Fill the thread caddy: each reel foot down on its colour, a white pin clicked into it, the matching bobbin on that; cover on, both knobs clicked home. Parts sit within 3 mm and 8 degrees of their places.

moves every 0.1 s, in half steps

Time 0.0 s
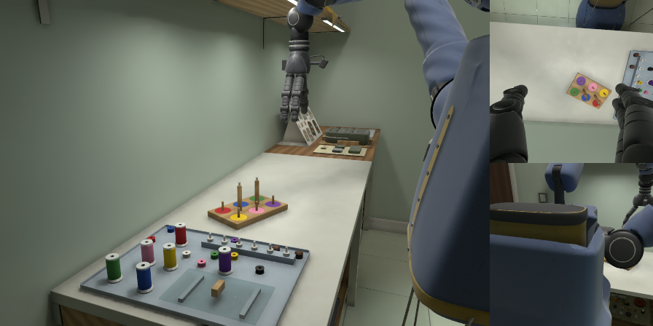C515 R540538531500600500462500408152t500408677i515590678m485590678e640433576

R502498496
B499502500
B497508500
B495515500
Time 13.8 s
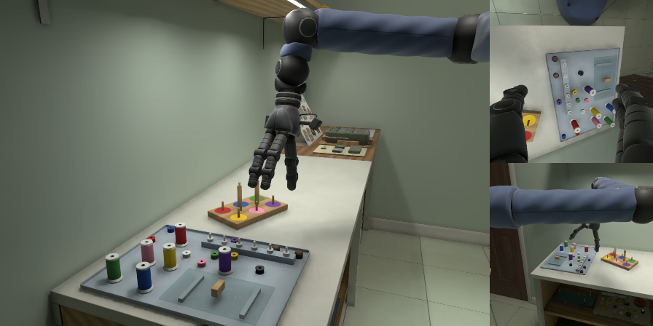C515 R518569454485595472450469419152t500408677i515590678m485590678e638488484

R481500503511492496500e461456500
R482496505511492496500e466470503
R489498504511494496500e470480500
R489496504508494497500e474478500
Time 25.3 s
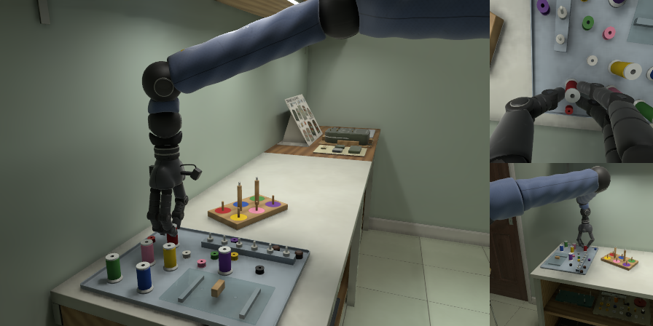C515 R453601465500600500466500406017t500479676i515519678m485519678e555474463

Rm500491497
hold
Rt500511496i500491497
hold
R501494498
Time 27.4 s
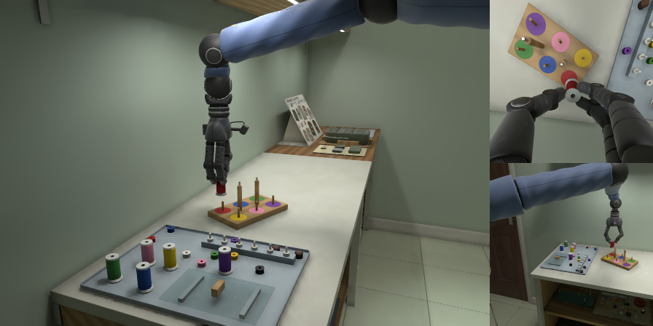C515 R482583510500600499470499405017t500479676i515519678m485519678e581465474

R510514511
R504514502
R501508498
R502502496
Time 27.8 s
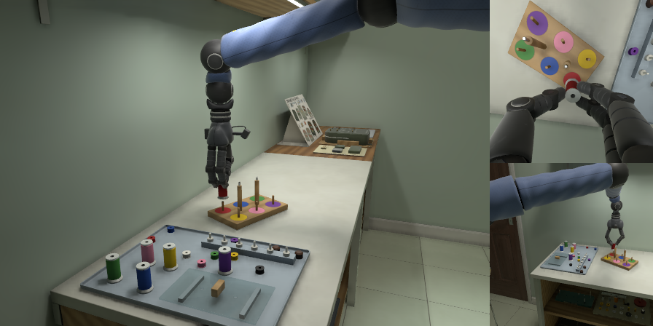C515 R483586512500600500470500405017t500479676i515519678m485519678e581466475

hold
hold
hold
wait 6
R501500498
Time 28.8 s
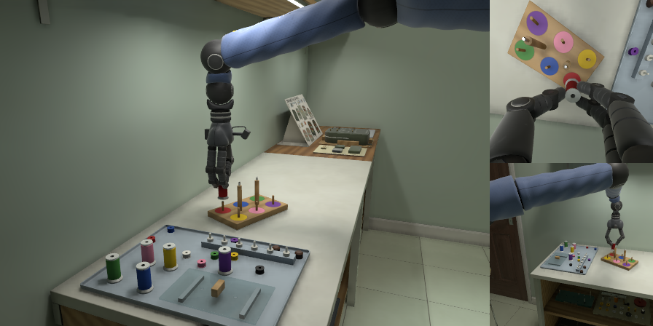C515 R483586512500600500470500405017t500479676i515519678m485519678e581467475

R499504497
R499506497
R499504497
R501506498
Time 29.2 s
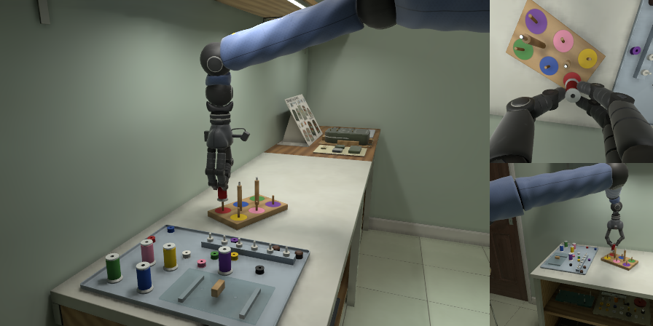C515 R483588512500600500470500405017t500479676i515519678m485519678e580467475

R502506496
R502506496
R502506496
R502506496
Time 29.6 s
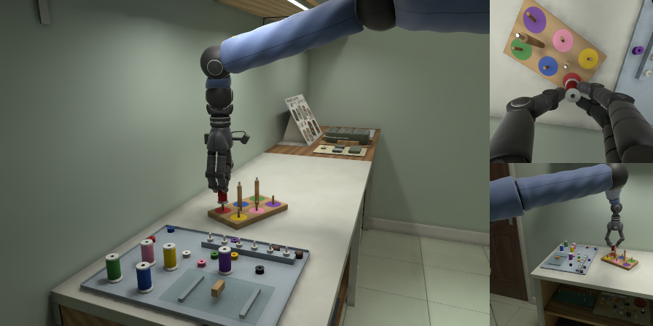C515 R483590512500600500470500405017t500479676i515519678m485519678e580469475

R501506498
R501506498
R502508496e485506495
R502508496
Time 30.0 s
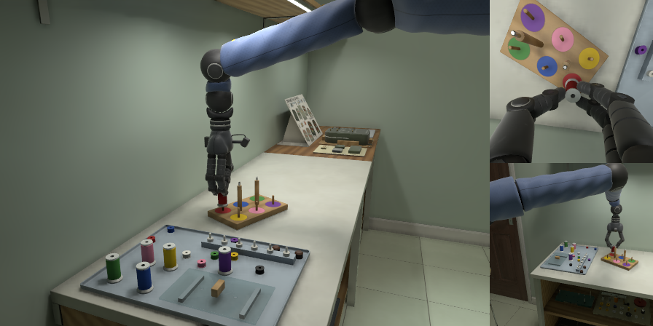C515 R483592512500600500470500405017t500479676i515519678m485519678e579469475

R502506496
R501506498
R501506498
R502506496
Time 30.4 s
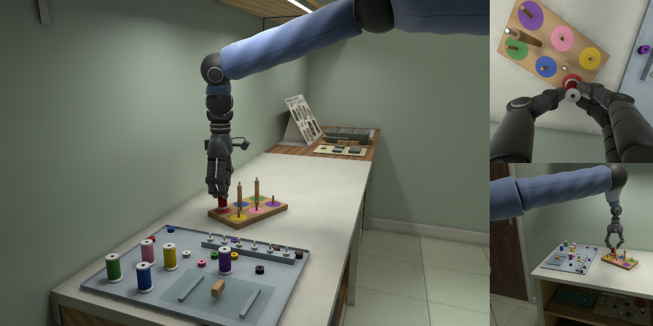C515 R482595512500600500470500405017t500479676i515519678m485519678e579470475

R502506496
R502508496
R502506496e496524500
R502502496
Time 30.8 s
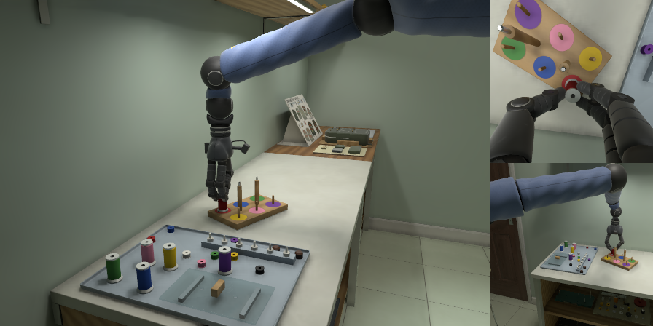C515 R483597512500600500470500405017t500479676i515519678m485519678e579472475

R502496496e486506496
Re483498495
hold
hold
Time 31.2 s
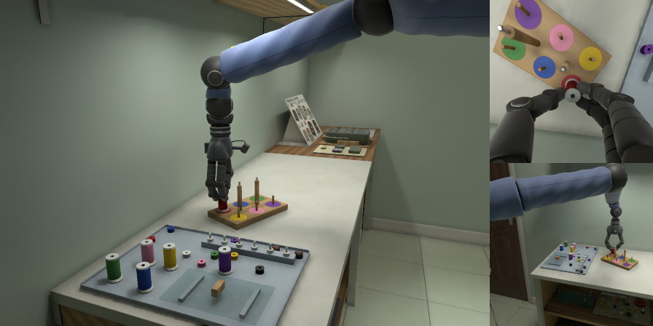C515 R483597512500600500470500405017t500479676i515519678m485518678e579471475

hold
hold
Rt500507498i500494499m500494498
Rt500502500i500499500m500498500
Rt500499500i500501500m500501500
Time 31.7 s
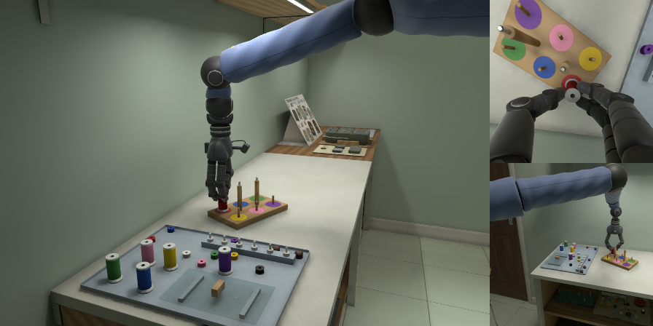C515 R483596512500600500470500405018t500478677i515519678m485519678e579471475

Rt500498500i500502500m500503500
Rt500497499i500504499m500504499
Rt500495500i500505500m500506500
Rt500495500i500505500
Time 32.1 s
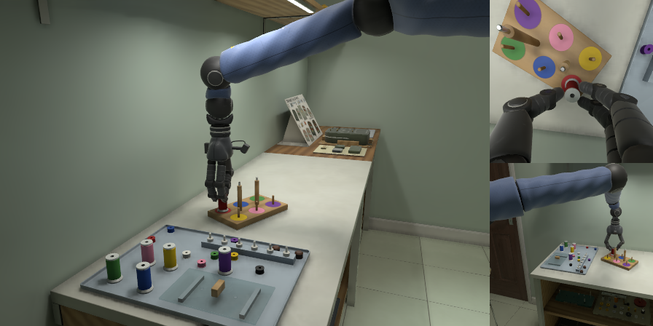C515 R482597512500600500470500405027t500474677i515523678m485524678e579471475

Rt500497500
Rt500499500
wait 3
R501484498
R502472496
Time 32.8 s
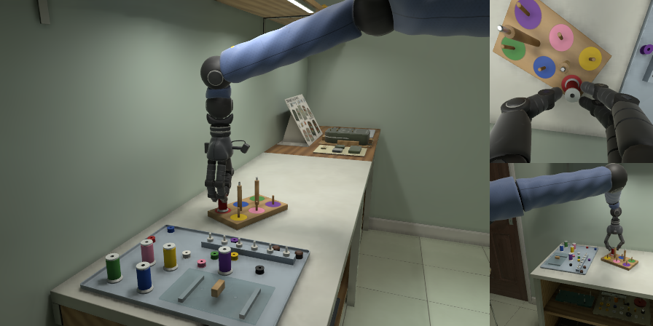C515 R482596512500600500470500405031t500472677i515526678m485525678e579471475

R502464495
R503466488500498500500
R503470473
R504472456t500499500i500501500m500502500
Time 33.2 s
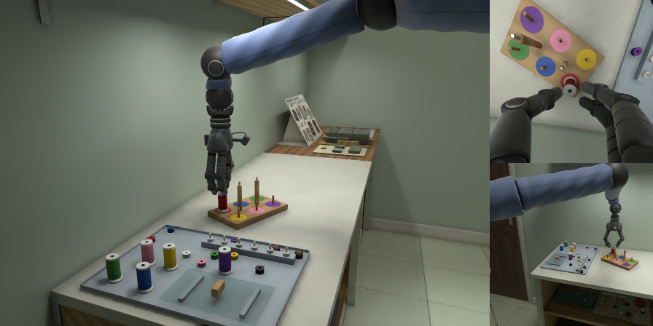C515 R483590510500600500471500404031t500472677i515526678m485525678e581468475

R505474434
R506476417m500501500e516488503
R508478403500498500500e514488502
R509480395e514488502
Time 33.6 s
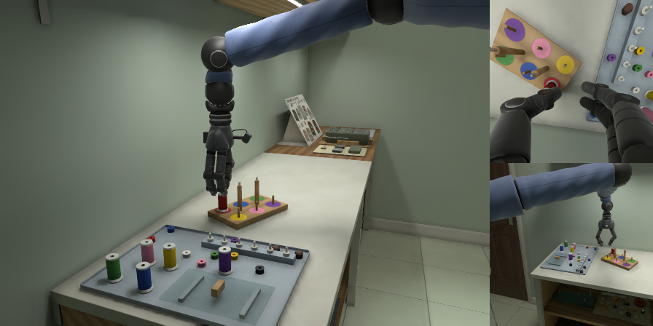C515 R483585494499600500471500404033t500471677i515527678m485527678e586464476

R510484393
R508486392
R507490389
R507490389498498499500e495496498
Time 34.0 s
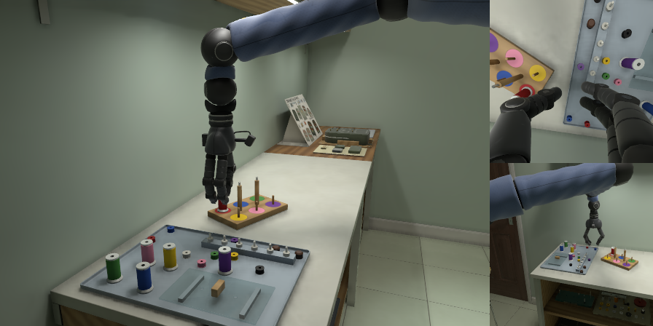C515 R485583472500600501471501404033t500471677i515527678m485527678e589463477

R508492392e489494495
R509494390
R508496392
R507500400
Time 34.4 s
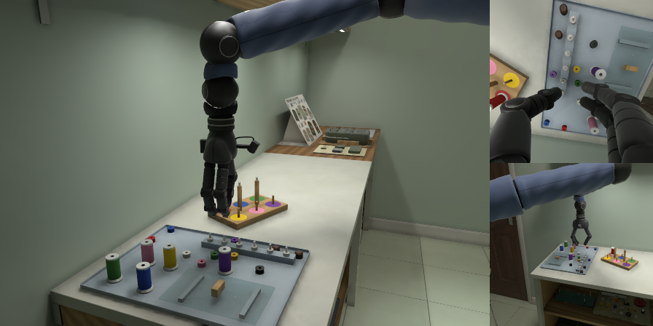C515 R486582452499600501472501404033t500471677i515527678m485527678e586462475

R507504415498498499500e478504495
R506508431e477500492
R505510450
R504514467
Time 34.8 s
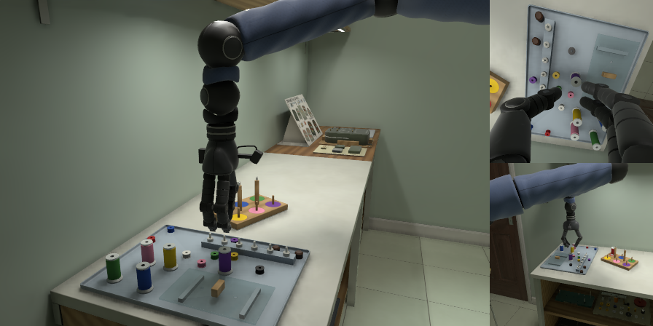C515 R487584435500600501473501404033t500471677i515527678m485527678e581462474

R502514481
R501514492
R501508498
R501504498
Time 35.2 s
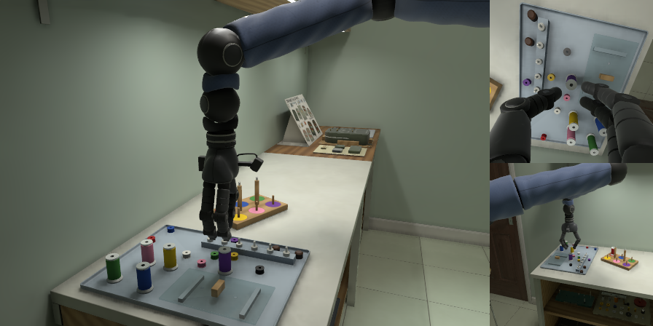C515 R487587433500600500473500404033t500471677i515527678m485527678e580463474

hold
hold
hold
R503508499
R503520499
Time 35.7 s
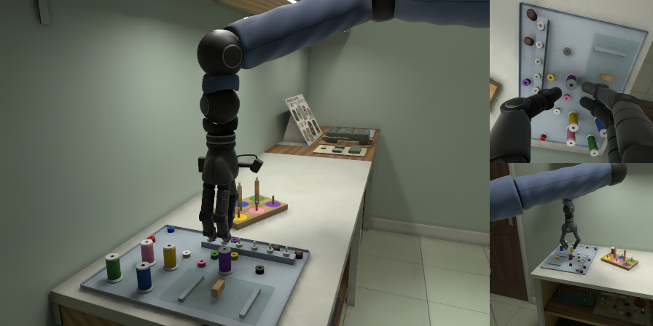C515 R487588433500600500473500404033t500471677i515527678m485527678e580464474

R503532499
R500538500
R501542498
R503538499e493520501
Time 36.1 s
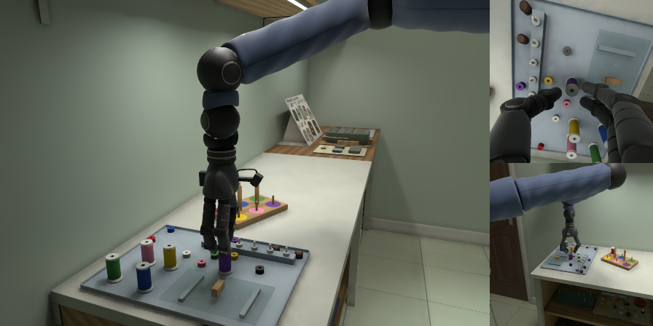C515 R487597434500600500473500404033t500471677i515527678m485527678e578469474

R501526498
R502516496
hold
R501498498
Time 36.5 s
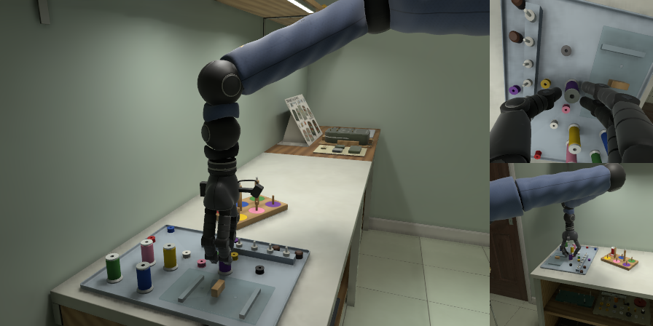C515 R488602434500600500473500404033t500471677i515527678m485527678e577470474

R501496498
hold
Rt500505500i500496500m500495500
hold
Rt500505500i500495500m500495500
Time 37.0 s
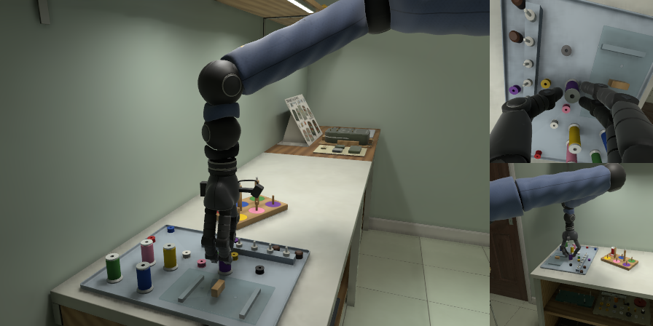C515 R488602434500600500473500404027t500475677i515524678m485524678e577470474

Rt500505500i500495500m500495500
Rt500505500i500495500m500495500
Rt500505500i500495500m500495500
Rt500501500i500499500m500494500
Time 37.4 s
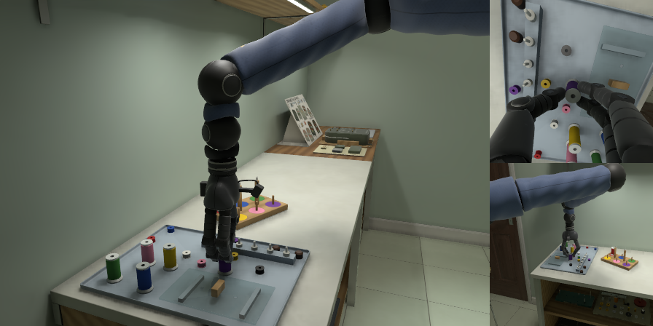C515 R488601434500600500473500404018t500479677i515520678m485519679e577470474

Rt500504498i500497499m500497499
Rt500509496i500494497m500494497
Rt500511496i500493498m500494497
Rt500508497i500495498m500495498
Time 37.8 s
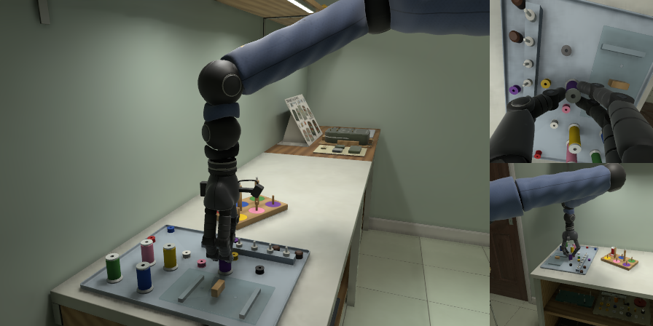C515 R488602434500600500473500404015t500480676i515519678m485518678e577470474

Rt500508497i500494498m500495498
Ri500493498m500494498
Rt500508497
hold
R501494498t500509497m500493498
R501482498
